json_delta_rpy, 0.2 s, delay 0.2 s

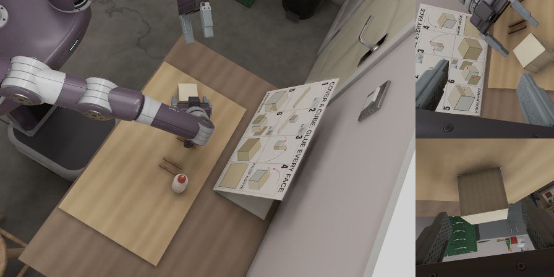R 517 147 83, -40 59 -70, -83 -56 2, 90. L 453 280 229, 63 -62 -46, -56 3 -83, 88. Base. Camera 661 -338 1136, -3 36 -93, 86 48 16

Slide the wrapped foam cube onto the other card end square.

{"right": {"position": {"x": 2.5, "y": -4.4, "z": 32.1}}}
